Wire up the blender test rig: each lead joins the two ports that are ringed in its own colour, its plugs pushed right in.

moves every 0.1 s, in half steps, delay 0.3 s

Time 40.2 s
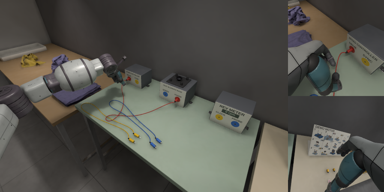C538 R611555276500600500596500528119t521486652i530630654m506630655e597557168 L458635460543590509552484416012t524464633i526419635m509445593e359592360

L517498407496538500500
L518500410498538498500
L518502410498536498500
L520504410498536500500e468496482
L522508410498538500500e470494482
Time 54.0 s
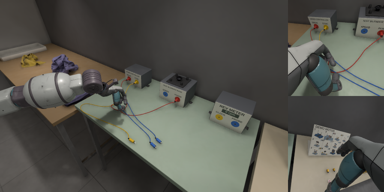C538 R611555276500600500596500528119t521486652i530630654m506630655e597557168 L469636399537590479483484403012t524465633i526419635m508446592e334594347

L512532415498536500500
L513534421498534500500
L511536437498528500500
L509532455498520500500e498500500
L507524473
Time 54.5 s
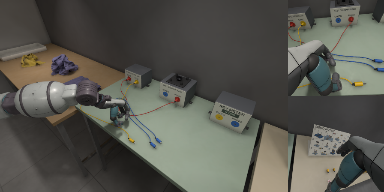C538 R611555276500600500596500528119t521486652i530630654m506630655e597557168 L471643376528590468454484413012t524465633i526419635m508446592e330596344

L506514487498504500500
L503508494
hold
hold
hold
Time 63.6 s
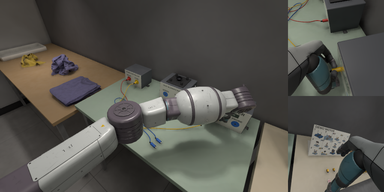C538 R611554275500600500596499528119t521486652i530630654m506630655e597557168 L596646387548587514577466446000t521456632i527429636m509444579e482595336

hold
L503502508t503489495i502512493
L498500504t501500500i500501500
L496500502t500501500i500499500e491492507
hold
Lt500501500i500498500
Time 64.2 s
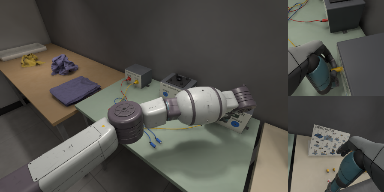C538 R611554276500600500596500528119t521486652i530630654m506630655e597557168 L596646387548587514577466446000t520456632i527429636m509444579e481595337

L500500500
L498496502t501505500i500495500m500500501
L494492499500502500500t503510501i499491499m500501506
L483486494500504500500t503508501m500500507
L470478484500508500500t503504500m500500507
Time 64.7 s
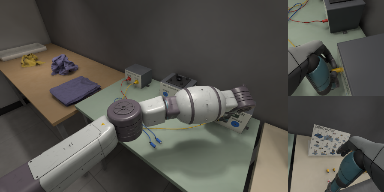C538 R611555276500600500596500528119t521486652i530630654m506630655e597557168 L596645387548587514577466446002t520458632i527427636m509444579e481594338

L456476479500518502500t502499500m500500507
L449480474500526502500t501498500m500501506
L442484475502532502500m500501505e415490557
L440484477502536502500i500501500m500500503e409488554
L440486481502538502500e412490548
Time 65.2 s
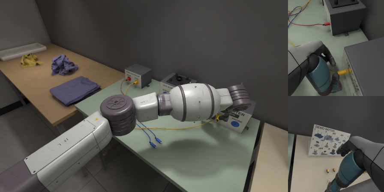C538 R611555276500600500596500528119t521486652i530630654m506630655e597557168 L589641384548587510572467439013t524465633i526419635m509445589e468593347

L438488483500538502500e408494544
L437490487502538502500
L437490489502538502500
L437492489502538502500
L435494490502538502500
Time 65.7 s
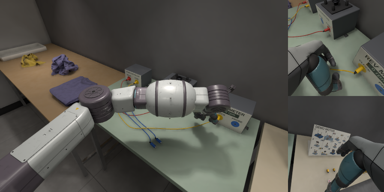C538 R611555276500600500596500528119t521486652i530630654m506630655e597557168 L574637378548588497550470419011t524464633i526420635m509446593e445590359

L434498492502538502500
L434498492502538500500e409500518
L434498492502538500500e406500515
L432498494502538500500e406502511
L432504494502538500500e411508508
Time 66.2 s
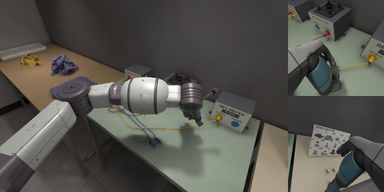C538 R611555276500600500596500528119t521486652i530630654m506630655e597557168 L557636375544589485521474406011t524464633i526420635m509446593e422591366

L436502497502538500500
L436506495500538500500
L436506495500538498500
L438510495502536498500
L438512495502536498500
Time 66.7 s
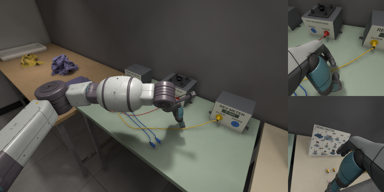C538 R611555276500600500596500528119t521486652i530630654m506630655e597557168 L540636373536590474488477403011t524464633i526420635m509446593e400593368

L442512497502536498500e429506490
L442514497500534498500e431504488
L442518495500534498500
L442524493500534498500
L446524494500534498500
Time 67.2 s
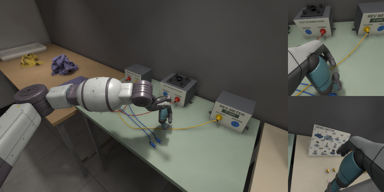C538 R611555276500600500596500528119t521486652i530630654m506630655e597557168 L524639372528590466458480412011t524464633i526420635m509446593e380595366

L453528493500534498500
L463532492500528498500
L473532493500522498500
L485524494500512500500
L493516495500506500500
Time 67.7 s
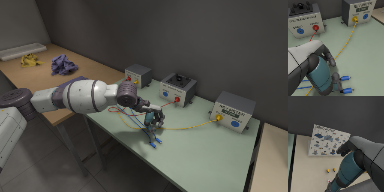C538 R611555276500600500596500528119t521486652i530630654m506630655e597557168 L510645369519590461433482428011t524464633i526420635m509446593e366599362

hold
hold
hold
hold
L507504493
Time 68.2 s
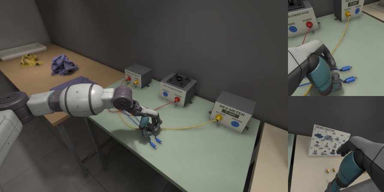C538 R611555276500600500596500528119t521486652i530630654m506630655e597557168 L507650368516590460427483433011t524464633i526420635m509446593e364601361

L514508485
L523514476500498500500e519500506
L527518473e523502507
L521522478500498500500e517502506
L512524487t500499500i500502500e510508503
L503520494t500496500i500505500
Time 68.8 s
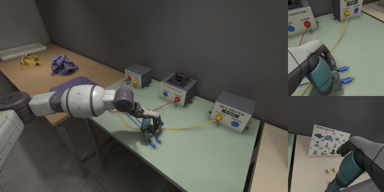C538 R611555276500600500596500528119t521486652i530630654m506630655e597557168 L510652365516590460428483433011t524464633i526420635m509446593e367601362

L502512498
Li501505500
Lt500498500i501505500
Lt500498500i501505500
Lt500497500i501505500
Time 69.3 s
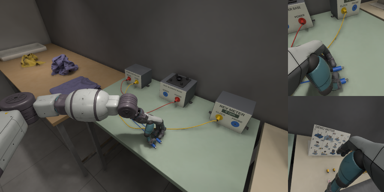C538 R611555276500600500596500528119t521486652i530630654m506630655e597557168 L513656362516590460428483432006t524461633i526424636m509446593e369603363

Lt499497500i500505500
Lt499496500i500505500
Lt500499500i500502499
Lt501497498i501503497m500500497
Li501504497m500501496
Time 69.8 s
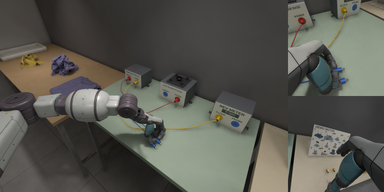C538 R611555276500600500596500528119t521486652i530630654m506630655e597557168 L513656362516590460428483432000t524458633i527430636m509446593e369603363

Lt500494498i501506497
Lt500495499i501505498m500500496
Lm500500496
L500496500m500500496
L500490502500498500500m500500496
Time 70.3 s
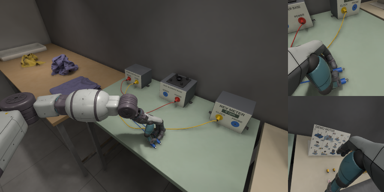C538 R611555276500600500596500528119t521486652i530630654m506630655e597557168 L513656362516590460428483432000t525458633i527431636m509446589e369603363

L500476504500496500500t500496498m500500496
L499464506500490500500
L499454512500482500500m500499498
L500452520500474500500
L499454530502468500500
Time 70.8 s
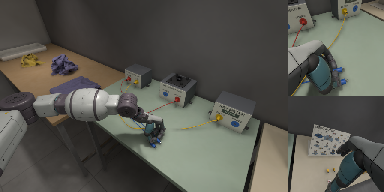C538 R611555276500600500596500528119t521486652i530630654m506630655e597557168 L513653363517590460430483431000t524458634i528430636m509446583e368601363

L498462536502466500500t500495498m500499499e506478501
L499470542500464500500i501506497e504480502
L501474546500464500500t501494497m500499498
L498484548500464502500
L500480550502466500500
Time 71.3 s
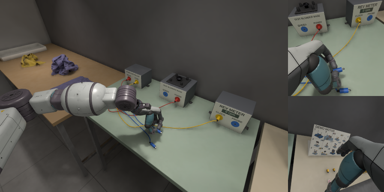C538 R611555276500600500596500528119t521486652i530630654m506630655e597557168 L513642370527590466449483415000t524458633i528430636m509445581e369596363

L500488550502464502500t500493497i501508496
L500492550502464500500t500492497
L502496553502464500500i501509495e524492505
L502500553502466500500t501491496e526490505
L504500551502464502500
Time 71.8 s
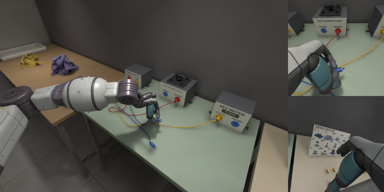C538 R611555276500600500596500528119t521486652i530630654m506630655e597557169 L513637383536590476479483404000t525458633i527430636m509444579e373595364

L502504551500464502500
L504502551500464500500
L504506553502464500500
L506508551502464500500
L506508551502464502500e543496507
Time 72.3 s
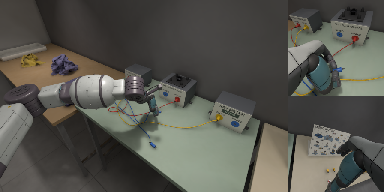C538 R611555276500600500596500528119t521486652i530630654m506630655e597557168 L514637397542590488510482402000t525458634i527430636m509444579e380594366

L506510549502466502500e543496507
L508512549502466502500e546498505
L510512550502464500500e550502504
L510510550502464500500
L513516548500464500500
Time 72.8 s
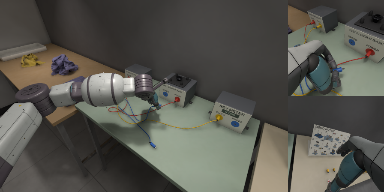C538 R611555276500600500596500528119t521486652i530630654m506630655e597557169 L515640411543590501539483410000t525458634i527430636m509444579e390595367

L515516548500464500500
L519516548502464502500
L519516546502464502500e571500498
L521514543502468500500
L520510539502474500500
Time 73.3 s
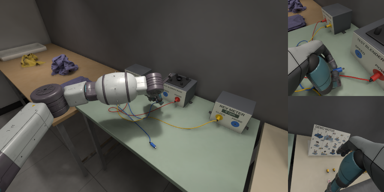C538 R611555276500600500596500528119t521486652i530630654m506630655e597557168 L518643424541590514566482427000t525458634i527430636m509444579e405596368

L517506526502484500500
L510504515
L503502506
Lt500494497i501507496m500500499
L500500500t500496498i501505497
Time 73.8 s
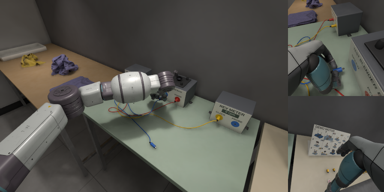C538 R611555276500600500596500528119t521486652i530630654m506630655e597557168 L523646434536590523580483443000t525458634i527430636m509444579e418597366

Lm500501501
L502500502
L503500506
L507498511500502500500
L508496515502504498500
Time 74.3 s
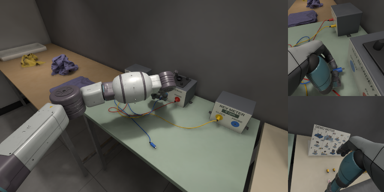C538 R611555276500600500596500528119t521486652i530630654m506630655e597557168 L523646434536590524580483443000t524458633i527431636m509445579e419597366

L510496517502506498500
L510498517502504498500
L510500515
L511500511
L509500509
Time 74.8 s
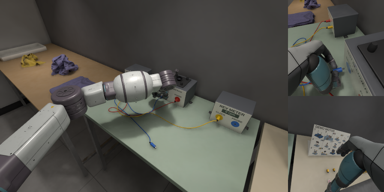C538 R611555276500600500596500528119t521486652i530630654m506630655e597557168 L525645438537590523578483440000t524458633i527431636m509445580e421597366

L507498507
L503498506
hold
L502500502t500495498i501506497
Lt501494498
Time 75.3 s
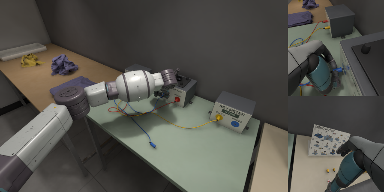C538 R611555276500600500596500528119t521486652i530630654m506630655e597557168 L527645440538590524578483440000t524458633i527431636m509445580e423597366

Lt501493497i501507496m500499499
Lt501492497i501508496
Li502509495
Li501508496
Lt502489495i502511494
L502502502t503483491i504517490m500501501
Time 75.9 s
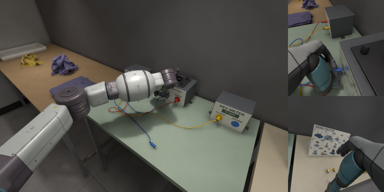C538 R611555276500600500596500528119t521486652i530630654m506630655e597557168 L527645440538590524578483440000t524458633i527430636m509444579e423597366

Lt503481490i504518489
L504500504t503479489i504520487
L506500505t504477487i505522485m500500499e504492498
L506500505
L507500505m500499499
L507500507
L509500509
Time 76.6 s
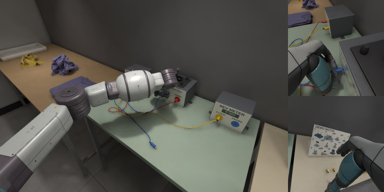C538 R611555276500600500596500528119t521486652i530630654m506630655e597557168 L527645441538590524578483440000t524457633i527430637m509445579e424596366

L511500509
L511500509
L513498510
L513496510
L515496512
